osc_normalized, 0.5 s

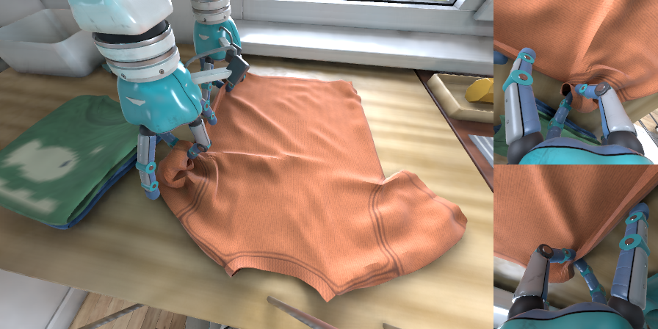R 508 50 10, 3 -4 -100, 37 93 -3, 1, tips 0 -9 117, 89 0 115, 0 5 115, -91 0 113. L 315 92 28, -1 0 -100, -41 -91 1, 0, tips 0 8 120, 75 0 122, 0 -4 118, -75 0 122. Base. Head 0 56. Camera 148 0 240, 56 0 -83, 0 -100 0

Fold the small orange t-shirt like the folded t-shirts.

[-0.009, -0.016, -0.022, 0.000, 0.000, 0.000, 1.00, 0.000, 0.019, 0.000, -0.043, 0.000, 0.026, 0.000, -0.011, 0.006, 0.017, 0.000, 0.013, 0.000, 0.000, 0.000, 0.000, 0.000, 0.000, 0.99, 0.000, 0.000, 0.000, 0.000, 0.000, 0.000, 0.000, 0.000, 0.000, 0.000, 0.000, 0.000, 0.000, 0.000, 0.000, 0.000, 0.000]
